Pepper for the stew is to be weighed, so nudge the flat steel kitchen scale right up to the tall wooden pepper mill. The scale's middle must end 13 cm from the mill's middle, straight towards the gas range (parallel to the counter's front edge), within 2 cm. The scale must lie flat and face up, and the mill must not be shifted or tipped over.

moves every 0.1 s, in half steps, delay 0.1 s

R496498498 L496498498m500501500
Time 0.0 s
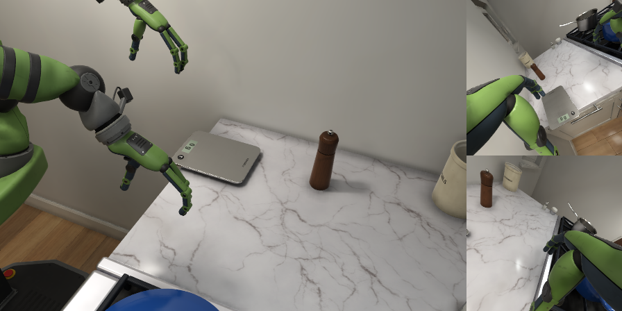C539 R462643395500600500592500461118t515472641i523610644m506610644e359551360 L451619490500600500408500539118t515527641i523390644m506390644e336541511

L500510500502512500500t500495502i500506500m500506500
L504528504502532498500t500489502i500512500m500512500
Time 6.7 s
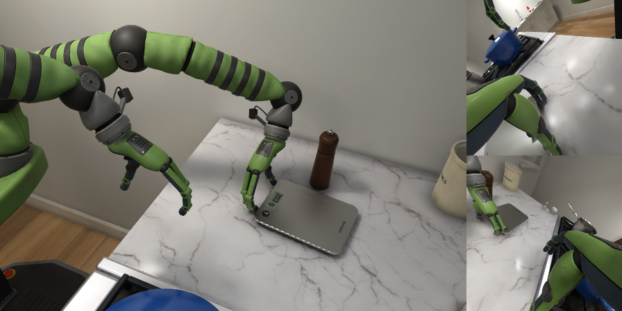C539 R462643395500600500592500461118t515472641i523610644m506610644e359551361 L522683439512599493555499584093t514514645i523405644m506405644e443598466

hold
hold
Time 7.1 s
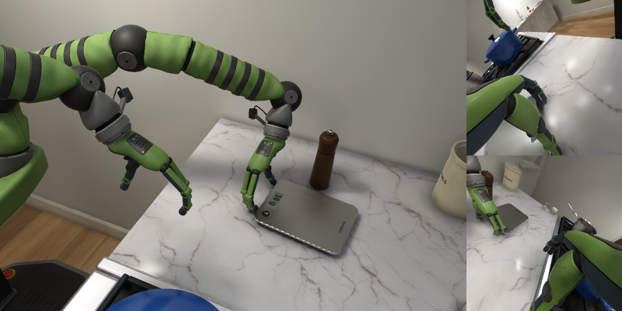C539 R462643395500600500592500461118t515472641i523610644m506610644e359551361 L522683439512599493555499584093t515513645i523405644m506405644e443598466

L464480516t501511497i500489500m501489500
L446460526t501514496i500485500m500485500
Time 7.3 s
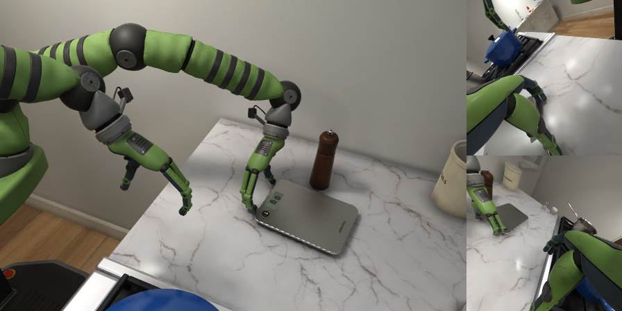C539 R462643395500600500592500461118t515472641i523610644m506610644e359551361 L520682440512599493554499584098t515516644i523402644m506402644e442597466

L439440529i500490500
L441422529
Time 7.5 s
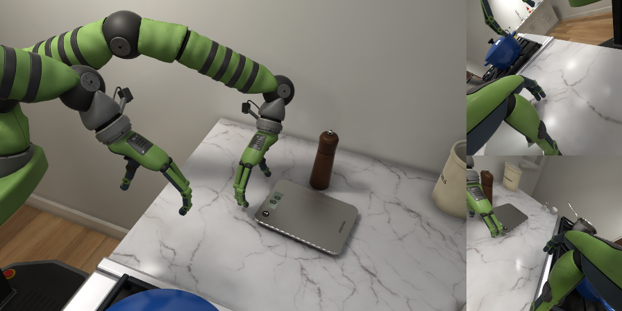C539 R462643395500600500592500461118t515472641i523610644m506610644e359551361 L516679442512599493554499584117t515524642i523392644m506393644e440591467

L447414528e453422513
L458418521
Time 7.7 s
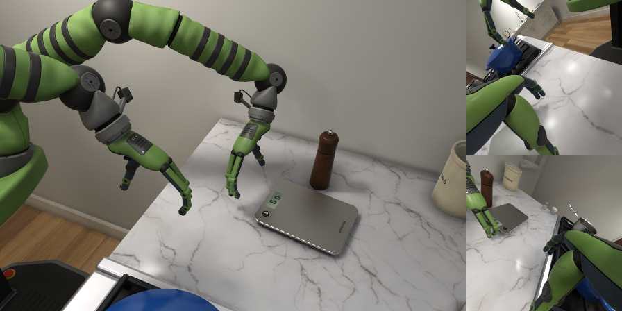C539 R462643395500600500592500461118t515472641i523610644m506610644e359551361 L511672445512599493554499584118t515527641i523390644m506390644e435583469

L467430516
L481454508
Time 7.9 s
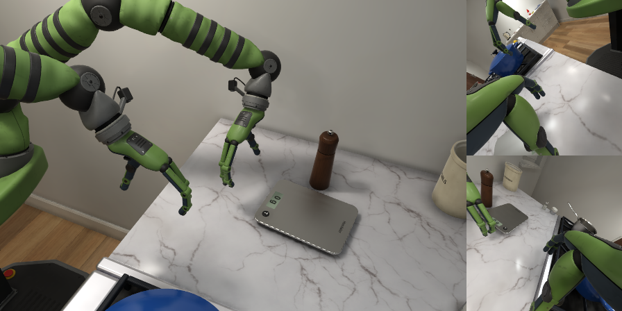C539 R462643395500600500592500461118t515472641i523610644m506610644e359551361 L508665447512599493554499584118t515528641i523390644m506390644e431576470

hold
hold
